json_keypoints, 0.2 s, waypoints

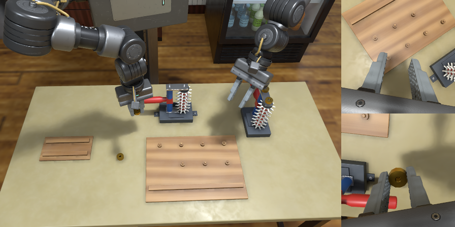R 419 -102 899, 0 0 -100, 9 -100 0, 25. L 545 198 999, 25 -44 -86, -87 -50 0, 32. Base. Camera 1020 -176 1672, -57 19 -80, 29 96 2
{"right": {"points": [418.7, -102.5, 1019.1, 416.7, -79.9, 899.2, 420.5, -124.4, 899.1]}, "left": {"points": [514.9, 250.2, 1102.8, 522.3, 184.7, 999.2, 567.7, 211.0, 999.1]}, "base": [0.0, 0.0, 0.000]}

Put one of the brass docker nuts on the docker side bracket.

{"right": {"points": [407.8, -73.1, 1040.0, 405.1, -63.1, 920.0, 410.0, -82.5, 920.0]}, "left": {"points": [514.8, 250.4, 1102.8, 522.2, 184.9, 999.2, 567.7, 211.2, 999.1]}, "base": [0.1, 0.0, 0.000]}
